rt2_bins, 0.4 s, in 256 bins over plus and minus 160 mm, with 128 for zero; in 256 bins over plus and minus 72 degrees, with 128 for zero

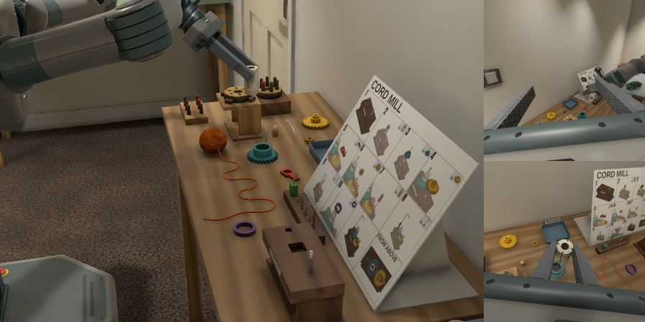R 665 -241 229, 68 -36 -64, -47 -88 0, 33. L 499 160 469, 68 -73 -7, -72 -68 12, 128. Base. Camera 345 -1625 727, 19 87 -46, 98 -22 -2

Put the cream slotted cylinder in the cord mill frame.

0 120 33 129 128 128 109 206 128 128 128 128 128 128 0 128 128 128
